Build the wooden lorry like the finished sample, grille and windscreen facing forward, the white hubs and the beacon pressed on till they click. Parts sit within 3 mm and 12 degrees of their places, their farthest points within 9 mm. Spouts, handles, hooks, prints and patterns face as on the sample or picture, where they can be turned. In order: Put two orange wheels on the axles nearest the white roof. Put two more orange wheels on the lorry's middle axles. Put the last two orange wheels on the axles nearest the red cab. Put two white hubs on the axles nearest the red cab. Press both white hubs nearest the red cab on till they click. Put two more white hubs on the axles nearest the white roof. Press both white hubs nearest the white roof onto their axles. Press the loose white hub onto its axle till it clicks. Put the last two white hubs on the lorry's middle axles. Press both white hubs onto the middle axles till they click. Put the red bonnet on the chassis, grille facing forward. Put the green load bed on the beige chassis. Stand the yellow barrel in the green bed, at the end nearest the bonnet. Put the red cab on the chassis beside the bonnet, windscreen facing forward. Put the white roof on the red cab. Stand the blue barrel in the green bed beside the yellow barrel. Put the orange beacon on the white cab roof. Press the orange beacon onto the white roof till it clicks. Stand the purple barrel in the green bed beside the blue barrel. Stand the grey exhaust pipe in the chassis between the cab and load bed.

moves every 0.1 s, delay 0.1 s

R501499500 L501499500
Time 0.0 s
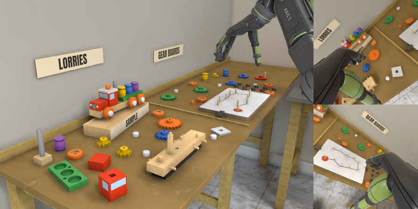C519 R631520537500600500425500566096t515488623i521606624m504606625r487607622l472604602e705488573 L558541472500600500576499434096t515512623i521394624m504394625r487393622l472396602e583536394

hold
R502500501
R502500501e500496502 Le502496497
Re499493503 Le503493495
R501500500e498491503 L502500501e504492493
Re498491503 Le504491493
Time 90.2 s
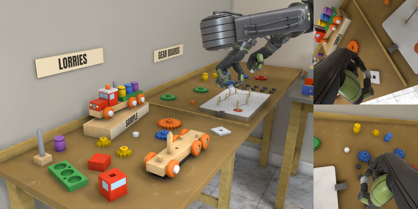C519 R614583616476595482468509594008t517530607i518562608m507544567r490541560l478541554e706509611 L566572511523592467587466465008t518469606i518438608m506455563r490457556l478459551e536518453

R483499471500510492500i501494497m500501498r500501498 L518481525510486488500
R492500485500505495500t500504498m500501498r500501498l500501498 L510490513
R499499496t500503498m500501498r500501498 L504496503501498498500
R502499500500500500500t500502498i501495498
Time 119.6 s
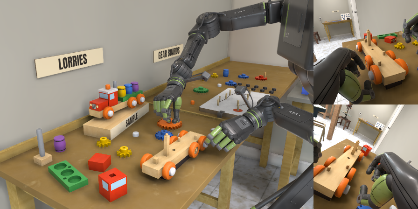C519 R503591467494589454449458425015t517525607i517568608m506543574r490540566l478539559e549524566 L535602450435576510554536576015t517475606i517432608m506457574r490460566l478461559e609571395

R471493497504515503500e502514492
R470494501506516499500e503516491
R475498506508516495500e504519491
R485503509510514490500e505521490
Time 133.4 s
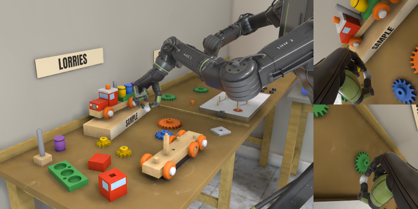C519 R555592594537592508439518577008t518530607i518562609m506544563r490542556l478542551e605527624 L488585485506593464593482468007t518470607i518438609m507457568r490459560l479460554e548545430

R474496455485483507500e486506494 L515483502513486492500
R475496456486484506500 L515484501513486492500
R481497466489488504500 L512488501510489494500
R492498484 L506494500
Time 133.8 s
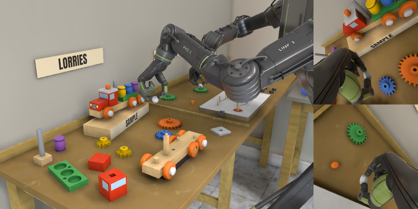C519 R544592574528596497420525555008t518530607i518562609m506544563r490542556l478542551e599530621 L495578487523596486595475484007t518470607i518438609m507457568r490459560l479460554e549546429

hold
R501499500 L501499500500500500500
hold
B501501504
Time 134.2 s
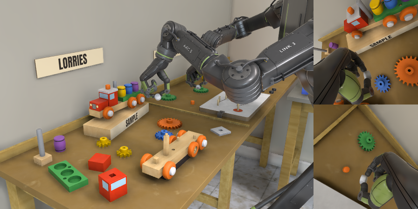C519 R542591572527596495419526552008t518530607i518562609m506544563r490542556l478542551e599530621 L496577487524596488596474486007t518470607i518438609m507457568r490459560l479460554e549546429

B505505514
B510511528
R499499497500500500500 B515517542
B518522554
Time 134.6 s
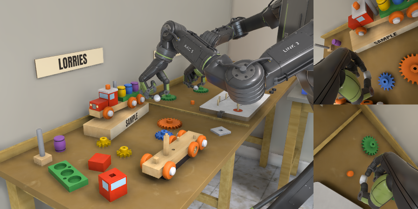C519 R535592565527596496416526547008t518530607i518562609m506544563r490542556l478542551e585531614 L494577477525596489596474492007t518470607i518438609m507457568r490459560l479460554e550546419

B521526563
B523528569
L503498500 B524529572
B523529572
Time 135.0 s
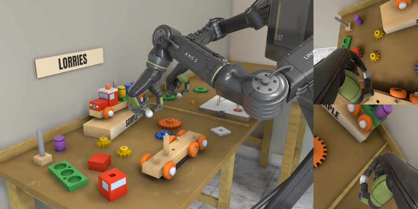C519 R513592532528596502408526530008t518530607i518562609m506544563r490542556l478542551e551530590 L490577438527596494596474511007t518470607i518438609m507457568r490459560l479460554e557546392

B522527567
B520524560
B517520550
B513515538
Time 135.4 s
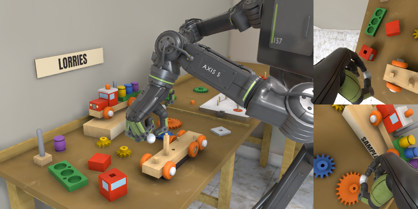C519 R498592497527596507404526511008t518530607i518562609m506544563r490542556l478542551e526530564 L494578400527596500592474530007t518470607i518438609m507457568r490459560l479460554e568546370

B508510524
B503504510
hold
hold
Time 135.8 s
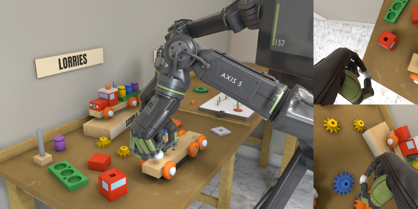C519 R495591486526596509404526505008t518530607i518562609m506544563r490542556l478542551e521530557 L497577389527596502590474535007t518470607i518438609m507457568r490459560l479460554e572546365

hold
hold
hold
hold
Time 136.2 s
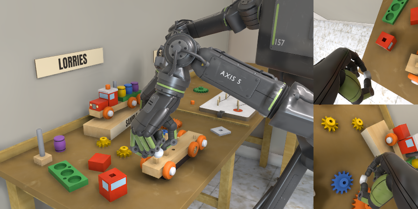C519 R495592487527596509404526505008t518530607i518562609m506544563r490542556l478542551e520530557 L497577390527596501590474535007t518470607i518438609m507457568r490459560l479460554e572546365

hold
hold
R502498492493493498500 L514503515508492501500
R503499482486486496500 L526509531515484503500
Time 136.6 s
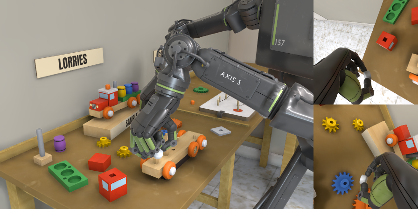C519 R495592486527596508404527504008t518530607i518562609m506544563r490542556l478542551e521530558 L497577390527596503589474536007t518470607i518438609m507457568r490459560l479460554e573548365

R504499478483482494500 L533512537518481504500
R505500477482481493500 L534513539519480505500t500498498
R504501476482481491500 L533514539519479505500m500499499r500499499
R503502476484482489500 L533516540519479506500t500497498i500505498m500499498l500500499
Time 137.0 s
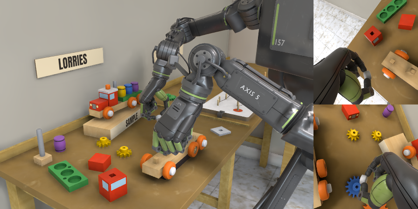C519 R496592477535594494409532475008t518530607i518562609m506544563r490542556l478542551e523528560 L509582406517593532580469551007t518470607i518438609m507457568r490459560l479460554e582560369

R503504475485482488500 L532517540518478507500r499499498
R503506474485482486500 L531518541517478508500t500499499i501504498
R504510476487482485500 L530520541516478509500m500500501r500501500e550529528
R505513477489483485500 L528524539515479509500r500501501l501500501e553523529
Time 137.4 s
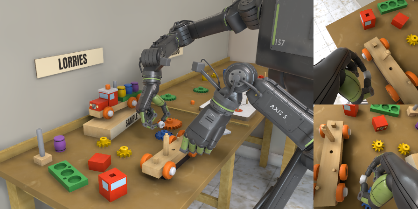C519 R498594465558580486430539440008t518530607i518562609m506544563r490542556l478542551e520534553 L523590428488579559563460567008t518470607i518438609m507456566r490458559l478460553e606579382

R508518481492485486500 L518528532513482508500e548517528
R508520487495489490500 L508530524510486507500e536510524
R506514494497494495500 L503520512e519505514
R503504498 L502506503501498501500e506501505
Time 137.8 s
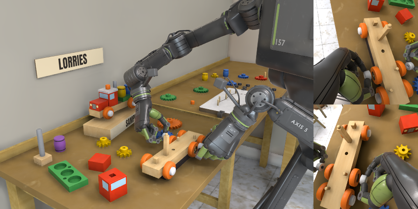C519 R502602458574567491451543424008t518530607i518562609m506544563r490542556l478542551e517543543 L528602441464566566551454573008t518470607i518438609m507456567r490459560l479460554e622584392

hold
hold
R503501499 L499502501500501500500
R505502497 L497503502500502500500
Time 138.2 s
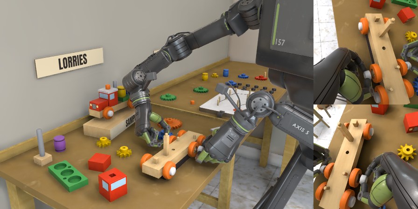C519 R502602458574567491452543423008t518530607i518562609m506544563r490542556l478542551e517543543 L528602441464566566550454573008t518470607i518438609m507456567r490459560l479460554e622584393

R506501496 L496502502500502500500
R506499496 L497500502
R506499496500500499500 L498499502
R505499497 L499499501
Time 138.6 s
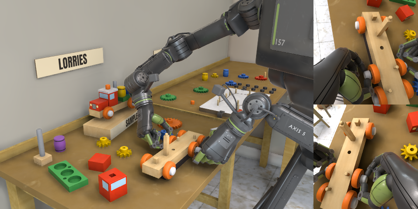C519 R504603457574566491452543423008t518530607i518562609m506544563r490542556l478542551e517543543 L526603442465566567552454572008t518470607i518438609m507456567r490459560l479460554e620584393

R504499498 L498499501
R504499498 L498499502
R503499498
L500499501
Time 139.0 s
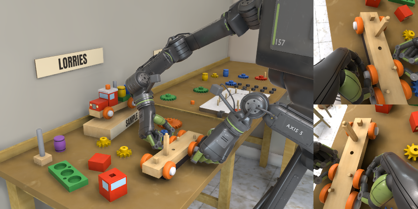C519 R505603456575566491452543423008t517530607i518562609m506544563r490542556l478542551e518544543 L525603443465566567552454572008t518470607i518438608m507456567r490459560l479460554e619584394

hold
Lt500498498
Rt499503498i501495497r500501500 Lt500498499m500500499
Rt500501499i501498499r500501500 Lt500499500i500501500m500500499
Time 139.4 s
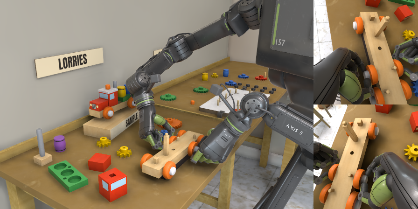C519 R505603456575566491452543423008t517530607i518562609m506544563r490542556l478542551e517544543 L525603443465566567552454572008t518470606i518438608m506456567r490459560l479460554e619584394

Rt500499500i500501500r500499500 Lt500501500i500499500m500500501
Rt500496501i499503500r500499500 Lt500504501i500497500m500500501
Rt500494500i499505500 Lt500506500i500495500
Rt500494500i499507500m500499505r500499504l500498503
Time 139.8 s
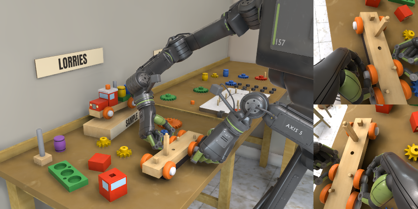C519 R505603456575566491453543423011t517528607i518564608m506544563r490542556l478542551e517544543 L525603443465566567552454572011t518472607i518437608m506456568r490459560l479460554e619584394

Rt500498499m500500506l500499503 Li499496501
Rt500501500i499504500m500500506r500499507l500499504 Lt500502500i499497501
R501499500i500502499m500500506 L501499500t500501500i499497501
R498500504r500500504l501498504 L506500499
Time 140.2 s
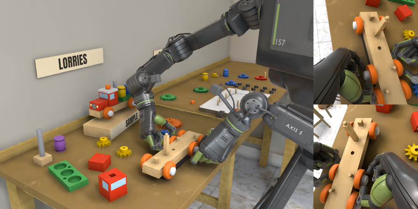C519 R505603456575566491453543423017t517525606i517569608m506544569r490541561l478541554e517544543 L525603443465566567552454572016t518476606i517433608m506456568r490459560l479460554e619584394

R495500508i500499500m500500503 L511500498500501500500i500498501
R497498509500499500500r500500502l501499503 L512498500500502501500t500498500i500499500m500500502r500500502l500500502
R501496509499498500500i500498501m500500501 L510496503501503501500i500500499m500501504r500501503l500501503
R505495509499497499500i500499500 L508495505501504501500i500501499m500501505r500502503l500501504
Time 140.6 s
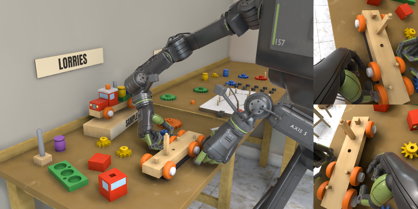C519 R504603459575566491453543423016t517526607i517569608m506544574r490540566l479539559e518543545 L529603443466565567553454571017t518476606i517431608m506456569r490459561l479460555e622584392

R506495508500496498500i500499500 L507494507501504502500t499499500r500501503
R506496505500497499500 L504496506501503502500m500500502
R505497501 L501498504m500500501r500500502l500500501
R506499498 L498499503m500500501r500500502
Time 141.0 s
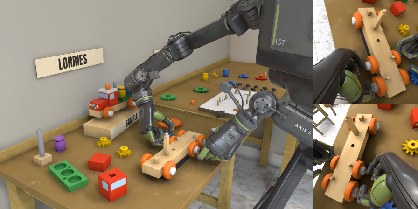C519 R506602462576564494457543420015t517526607i517568608m506544574r490540566l479539559e519542546 L531602446468564570558455568015t517474606i517432608m506457573r490460564l478461559e623584392

R506500496 L496499504
R508500495 L495499505
R511500494 L493499506l501500500
R514500492 L491499507501501501500e489500502
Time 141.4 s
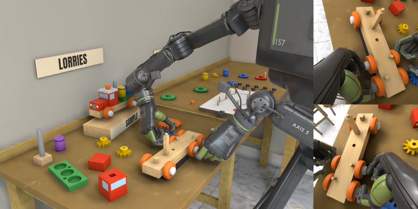C519 R506602462576565493456543421015t517526607i517567606m506544574r490540566l479539559e519542547 L530602447468565569557454569014t517474606i518433606m506457574r490460566l478461559e622584394

R515501491 L490498508i499497504
R517501490i499502503 L488498510
R520502489i499503505 L487497512i498494506
Ri499505506 L487496513i498492508
